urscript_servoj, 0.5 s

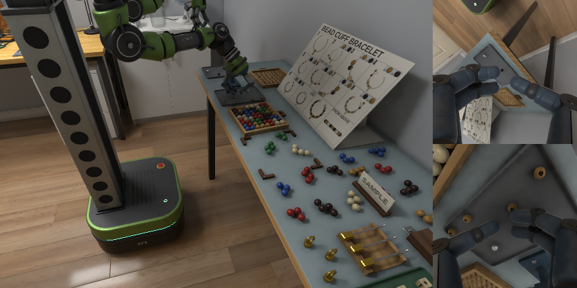R joints -22 1 87 -41 -66 -113, 517 -125 823, 9 -6 -99, -81 57 -10, 13, tips 0 -15 129, 12 16 132, -12 14 131. L joints 29 3 109 12 -88 -155, 474 343 961, 0 -50 -87, 71 61 -35, 13, tips 0 15 130, 12 -15 131, -12 -14 131. Torso joints 716. Base. Camera 190 -990 1308, 20 75 -63, 97 -26 0
servoj([-0.3923, 0.0223, 1.5243, -0.7242, -1.1518, -1.9662]) # right
rq_move(229) # right
set_thumb([0.000, -0.015, 0.129]) # right
set_index([0.012, 0.016, 0.132]) # right
set_middle([-0.012, 0.014, 0.131]) # right
servoj([0.5061, 0.0591, 1.9007, 0.2121, -1.5348, -2.6971]) # left
rq_move(230) # left
set_thumb([0.000, 0.015, 0.130]) # left
set_index([0.012, -0.015, 0.131]) # left
set_middle([-0.012, -0.014, 0.131]) # left
set_torso([0.716])
set_base([0.000, 0.000, 0.0000])

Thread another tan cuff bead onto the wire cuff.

servoj([-0.3540, 0.0247, 1.5529, -0.5983, -1.2025, -2.0614]) # right
rq_move(230) # right
set_index([0.012, 0.014, 0.131]) # right
set_middle([-0.012, 0.015, 0.131]) # right
